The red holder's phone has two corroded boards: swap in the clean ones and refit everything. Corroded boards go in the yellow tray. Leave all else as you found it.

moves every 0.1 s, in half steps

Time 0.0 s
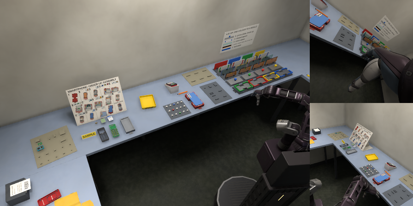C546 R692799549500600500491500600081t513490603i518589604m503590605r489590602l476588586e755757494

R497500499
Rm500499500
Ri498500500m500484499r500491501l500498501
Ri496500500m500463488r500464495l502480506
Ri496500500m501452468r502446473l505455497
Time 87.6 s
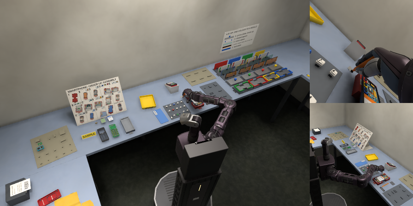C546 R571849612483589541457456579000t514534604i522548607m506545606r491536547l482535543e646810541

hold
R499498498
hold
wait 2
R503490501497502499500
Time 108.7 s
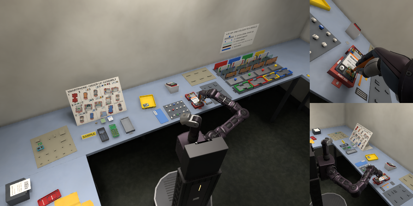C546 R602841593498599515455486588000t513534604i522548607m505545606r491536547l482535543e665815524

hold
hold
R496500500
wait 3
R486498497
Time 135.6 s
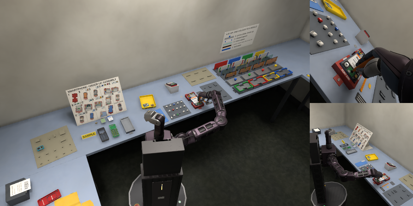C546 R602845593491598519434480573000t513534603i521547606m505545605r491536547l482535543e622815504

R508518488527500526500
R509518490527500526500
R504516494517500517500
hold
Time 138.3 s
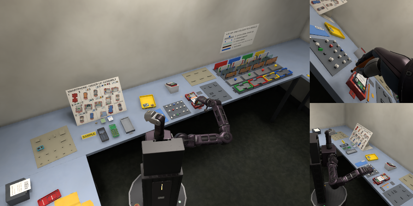C546 R591835573476591535439458567000t514535603i522548606m505546605r491536547l482535543e628829482

hold
R494498496
R489498489
R483498479
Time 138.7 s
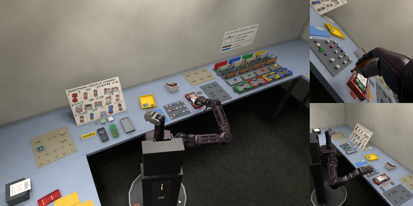C546 R590835571476591535439458567000t514535603i522548606m505546605r491536547l482535543e628829482

R480500471
R481500473
R486500480
hold
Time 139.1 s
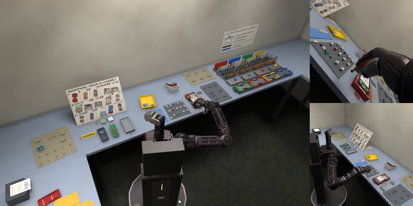C546 R587835567476591535439458567000t514535603i522548606m505546605r491536547l482535543e628831478

hold
hold
hold
R497500499 B500501504
B501504512
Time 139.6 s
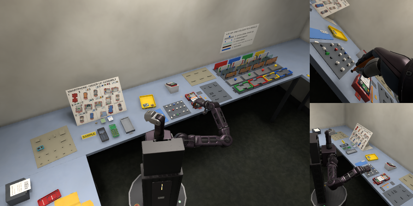C546 R586835567476591535439458567000t514535603i522548606m505546605r491536547l482535543e627831479

B502507521
B502510529
B502512537
B503515545
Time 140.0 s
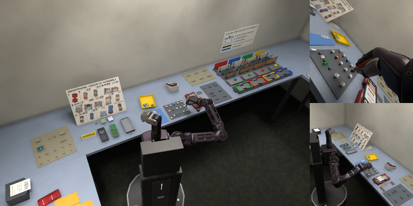C546 R571835574473591532433458561000t514535603i522548606m505546605r491536547l482535543e621831488

B503517552
B503520559
B503521565
B504523570
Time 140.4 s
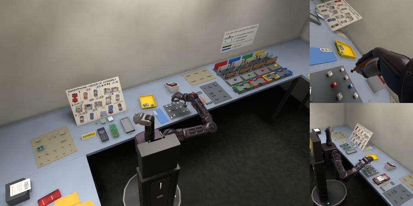C546 R540835582467591527423458548000t514535603i522548606m505546605r491536547l482535543e605831506

B504525575
B504526578
B504526581
B504527584
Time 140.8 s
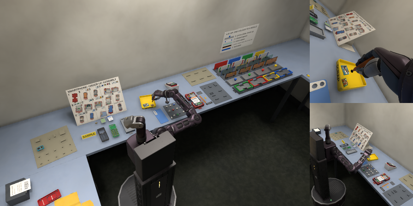C546 R498835585462591519414458529000t514535603i522548606m505546605r491536547l482535543e580831526

B504528585
B504528584
B504528583
B504527582
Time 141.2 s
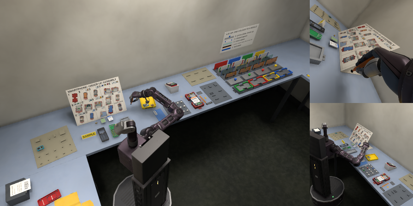C546 R453835577459591509409458507000t514535603i522548606m505546605r491536547l482535543e548831540

R499498498 B504526579
B504525577
B504523572
B504522568
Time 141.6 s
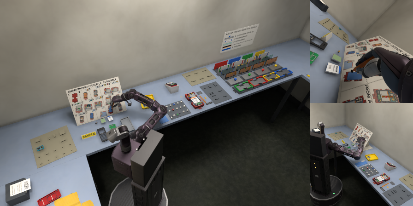C546 R417835561458591499410458486000t514535603i522548606m505546605r491536547l482535543e516831546

B504520561
B503518555
B502516548
B502513540
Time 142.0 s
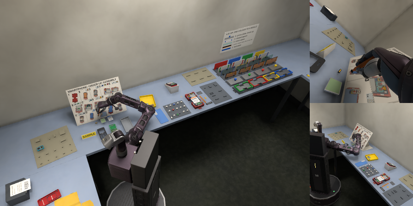C546 R393835545458591493414458472000t514535603i522548606m505546605r491536547l482535543e493831546

B502510531
B502508524
B501505515
B501502507
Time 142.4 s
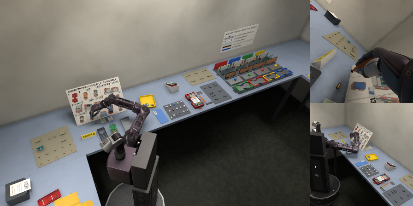C546 R385835538459591490415458467000t514535603i522548606m505546605r491536547l482535543e482831544

hold
hold
hold
hold
R487500488499504498500
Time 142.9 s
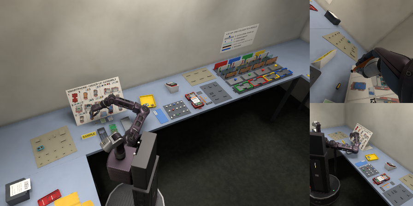C546 R385835538459591490415458467000t514535603i522548606m505546605r491536547l482535543e482831544

R472502479499508498500
R452502465500514496500
R437504456500520494500
R420504445499524492500
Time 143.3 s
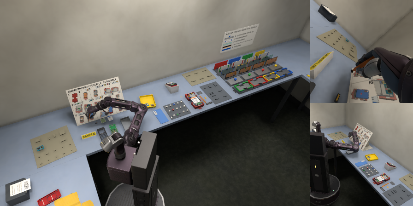C546 R377835533461592493412460475000t514535603i522548606m505546605r491536547l482535543e476827546

R411504438499526492500t501509496m499495498
R408504435499528492500t501511496i497492498
R407504433499528492500t501512495i497491497m500494497
R406504436499530492500e384436490
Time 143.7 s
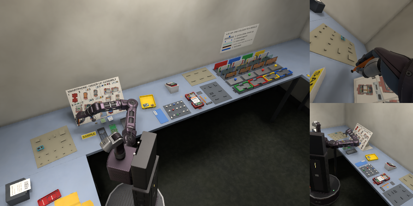C546 R359836520466594499406466492000t514535603i521549607m505545605r491536547l482535543e457816548

R406504436501530491500m500495498
R406504436501530491500
R407504438499528492500
R407504438499528492500
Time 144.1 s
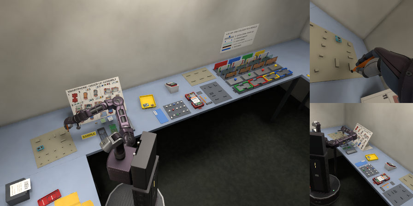C546 R341838508473596505404472510000t514535603i522549607m505545606r491536547l482535543e432804542

R406504436499530492500
R406504436500530494500e383470417
R407504438500528494500
R407504438501528491500
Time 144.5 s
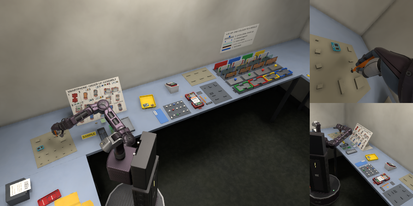C546 R323839496479597509407478529000t514535603i522548607m505545606r491536547l482535543e409799526

R407506440501530491500
R408504442501532491500
R416504445499530492500
R432504454500524494500
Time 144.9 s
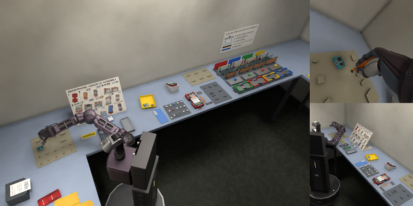C546 R305840484488599511413484548000t514535603i522548607m505545606r491536547l482535543e390801502

R447504463500518496500
R462504474499510498500
R474506482t499511495
R488506492t499509497i498492498m500496498
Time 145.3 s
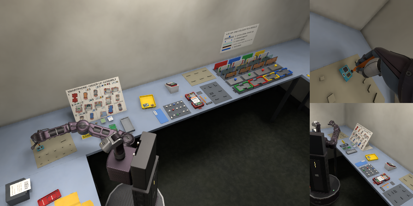C546 R296842479492599512417487555000t514535603i522548607m505545606r491536547l482535543e384806485

R497502497t499508497i498493498m500497498
hold
hold
hold
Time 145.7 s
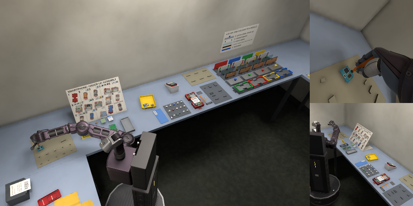C546 R296842478492599512417487555000t513535603i522548607m504545606r491536547l482535543e383806484

hold
R501498497
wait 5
R504498499
hold
hold
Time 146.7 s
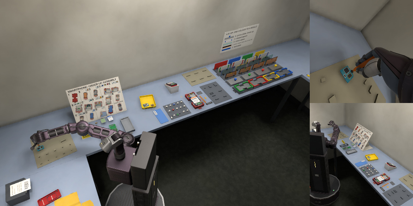C546 R296842478492599512417487555000t513535603i522548607m504545606r491536547l482535543e383806484

hold
R504508499
R504518499
R503526497501502502500
R503526497
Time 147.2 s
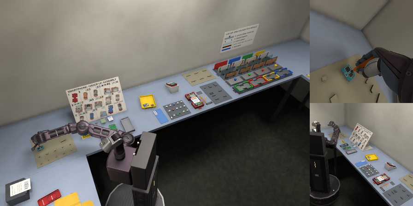C546 R296845478491599512418486555000t513535603i522548607m504545606r491536547l482535543e383807485

R503522497e499502503
R501514497
R501508497
R501508497
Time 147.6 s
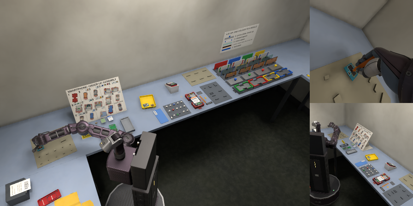C546 R296849478491599512418486555000t513535603i522548607m504545605r491536547l482535543e383808486

hold
R502504499t500509496i498492497
R502498499t500511496i497492497m500496498
R502490499t500512495i497491497m500495498
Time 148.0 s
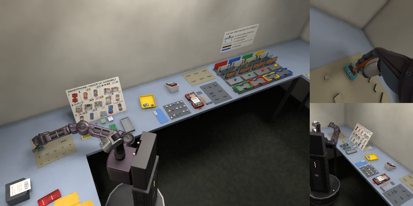C546 R296849478491599512418486555000t513535603i522548607m504545605r491536547l482535543e383808486

R502476499
R501460497t500508497i498493498m501497499
R505444496
R512436493
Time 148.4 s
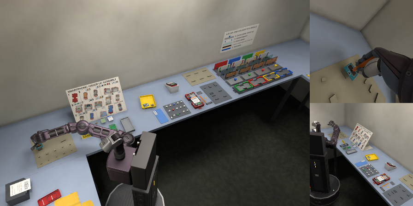C546 R297840478491599512418486555000t514535603i522549607m505545606r491536547l482535543e384805485

R534442489m500496498e519454521
R559460481e531438541
R580480475e544424547
R592494472t500509496i497492497e549420537
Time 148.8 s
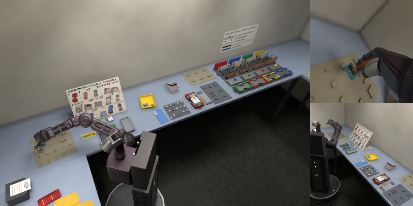C546 R308834474490599512418485555000t514535603i522549607m505545606r491536547l482535543e389794491

R596500471t500510496i497491497m500495497e552420523
R594502471t500512495e549430515
R586502473e541448512
R575500477e532464511
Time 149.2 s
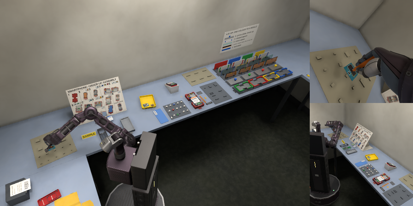C546 R326834469490599512418485555000t514535603i521549607m505545605r491536547l482535543e399780495

R555500481e524474506
R535500486e516480498
R519500493
hold
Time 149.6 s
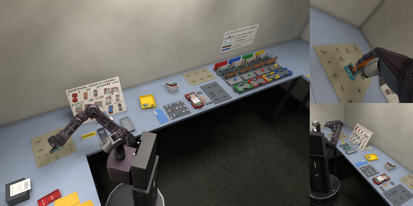C546 R332834467491599512418485555000t514535603i521549607m505545605r491536547l482535543e403776496

hold
hold
hold
B499499498
B496495492
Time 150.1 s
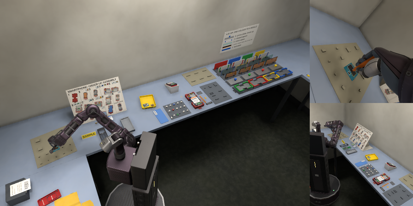C546 R332834468491599512418486556000t514535603i521549607m505545605r491536547l482535543e403776496

B492489482
B487483472
B483477463
B478472454
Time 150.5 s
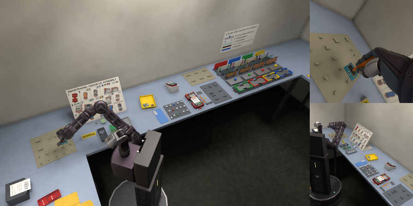C546 R344834486492599513423486563000t514535603i521549607m505545605r491536547l482535543e415776505

B475468446
B471464439
B468460432
B465458428
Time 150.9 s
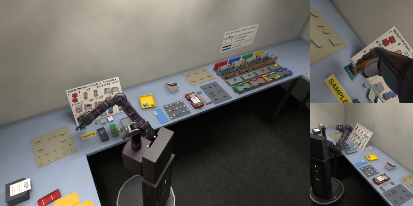C546 R374834519495599514436486576000t514535603i521549607m505545605r491536547l482535543e445776524

B463455424
R500498496 B461453419
B460452417
B459452416
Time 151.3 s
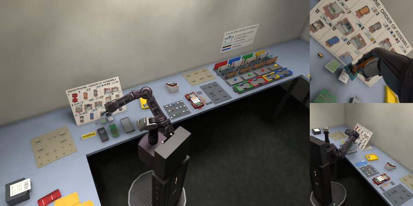C546 R420834552498599515456486589000t514535603i521549607m505545605r491536547l482535543e489776540

B459452417
B461453420
B462454421
B464457425
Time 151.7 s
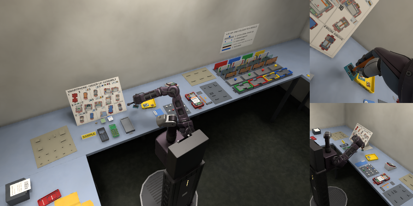C546 R472834573502599515479486597000t514535603i521549607m505545605r491536547l482535543e537776545

B466459430
B469462436
B473466442
B477471450
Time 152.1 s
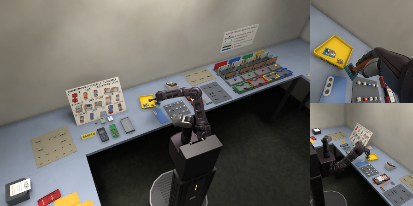C546 R516834580504599514497486599000t514535603i521549607m505545605r491536547l482535543e576776540

B480475458
B484480467
B489485476
B494491486
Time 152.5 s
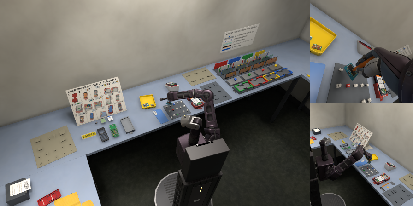C546 R537834580506599514506486599000t514535603i521549607m505545605r491536547l482535543e596776535

hold
hold
hold
hold
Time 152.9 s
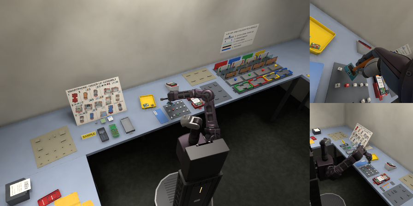C546 R537834581506599514506486599000t514535603i521549607m505545605r491536547l482535543e597776534

hold
hold
hold
R508500503500496500500
R520502512500490500500
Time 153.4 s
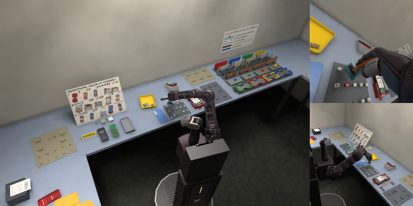C546 R538834581506599514505486599000t514535603i521549607m505545605r491536547l482535543e598776535

R542504524500482500500
R559508535500472500500
R573508544500466500500
R580510550500462500500e603530505
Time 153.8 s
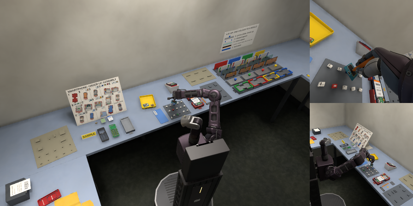C546 R548835588503599514488486598000t514535603i521549607m505545605r491536547l482535543e613779537

R583510553500462500500e601538501
R583510553500460500500e600556503
R581510554500462500500e593564502
R583510553502462499500e580558496
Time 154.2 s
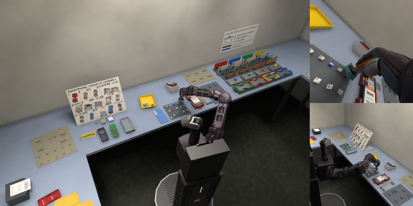C546 R565838599499599514463486592000t514535603i522549607m505545605r491536547l482535543e632789538

R583510551502460499500
R580508550502460499500
R573508549502460499500
R564508543502462499500
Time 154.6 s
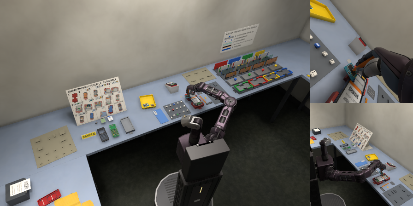C546 R580840609495599514440486579000t514535603i522549607m505545605r491536547l482535543e643799537

R553508535502468499500
R543508526502476499500
R531508520
R523508515499494498500
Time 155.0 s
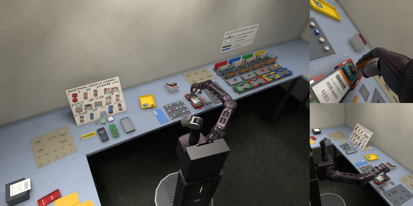C546 R590841616492599514428485568000t514535603i522549607m505545605r491536547l482535543e645806538

R511506506499498498500
hold
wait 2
R499498498
hold
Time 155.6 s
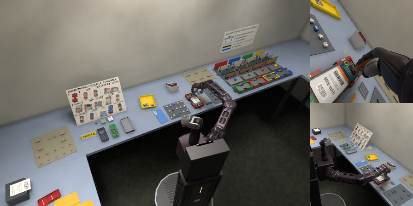C546 R591842617493599513427486567000t514535603i522549607m505545605r491536547l482535543e644807539

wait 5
R497498499
hold
hold
hold
R501500497503498501500
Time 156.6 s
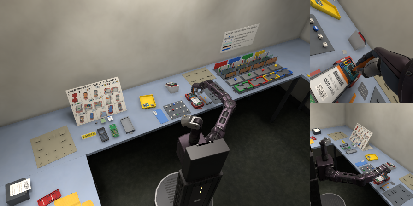C546 R591842617493599513427486567000t514535603i522549607m505545605r491536547l482535543e644807539

R503502497
R506506498503498501500
R504510499
R500508496
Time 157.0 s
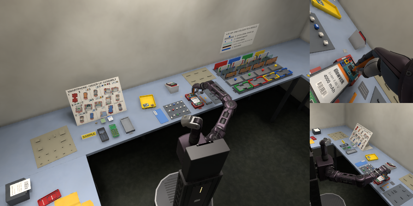C546 R592844617492599515426484566000t514535603i522549607m505545605r491536547l482535543e645808539

R497504493
R494504496
R493504498
R494502502
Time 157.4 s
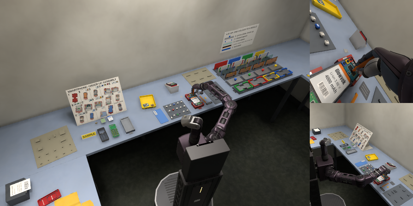C546 R592845617492599515426484566000t514535603i521548607m505545605r491536547l482535543e645809539

R497502503
R501500502
R504500499
R502500495
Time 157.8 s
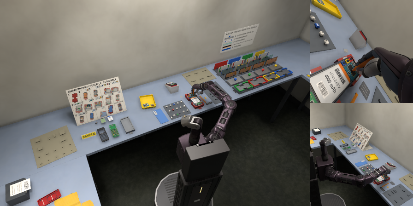C546 R592845617492599514426484566000t514535603i522549607m505545605r491536547l482535543e645809539

R500500494t498507497i498492497m499497498
R497502497
R494500500
R496500501t499508497m500497499
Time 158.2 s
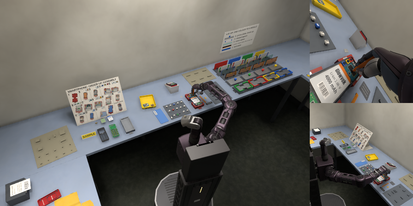C546 R591845617492599515426484566000t513534603i522547606m504545605r491536547l482535543e645809539

R499502503
hold
Rt500511496
Rt500512496i497492498m500496499
Rt500513495i497492497m500496498
Rt500512495
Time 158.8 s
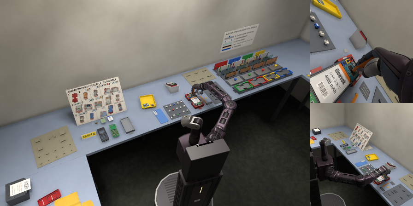C546 R592845617492599514426484566000t513534603i521548607m504544605r491536547l482535543e645809539

R499504498
R499508498e503496497
R502510495507500506500
R505510491516500518500
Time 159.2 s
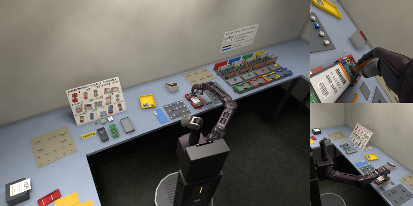C546 R592845617489598518427480565000t513535603i521548606m504545605r491536547l482535543e646809538

R509512490524500527500
R511514489527500530500
R507514491522500524500
hold
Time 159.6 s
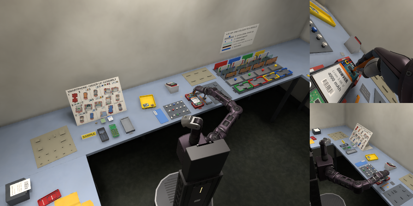C546 R593846615473590533433458561000t513535603i521548606m504545605r491536547l482535543e656815532

R499506498
R499496498
R499490498
R499482498
